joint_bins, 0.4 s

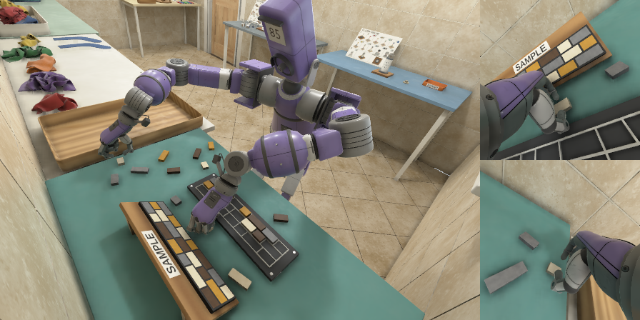R joints 130 65 -95 90 -118 68 -122, 619 -398 29, 0 0 -100, 90 -45 0, 15, tips 17 26 107, 17 68 108, 7 44 74, -10 41 66. L joints 146 18 -123 87 74 -48 72, 643 21 6, 0 0 -100, -99 15 0, 15, tips 17 -25 107, 17 -68 107, 6 -44 74, -10 -41 66. Torso joints 296. Base. Camera 954 277 605, -67 -37 -64, -55 83 10

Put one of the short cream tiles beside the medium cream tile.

128 128 128 128 128 128 128 39 128 128 128 128 128 128 128 128 128 128 128 128 128 128 128 128 128 128 128 21 128 124 127 128 133 128 128 128 128 128 128 128 128 128 128 128
